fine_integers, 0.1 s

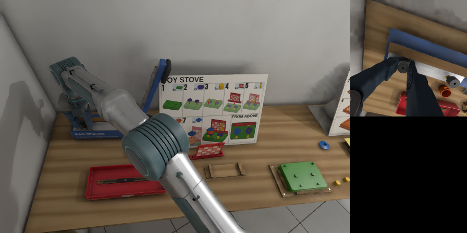R 759 70 84, 0 1 -100, -55 -83 0, 25. Base. Camera 219 172 752, 43 -46 -78, -65 -76 9
75872,7031,8352,-30013,9086,98,2465,0,0,0

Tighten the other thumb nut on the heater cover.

75807,6988,8315,-29924,9489,-20,1630,2,5,-2
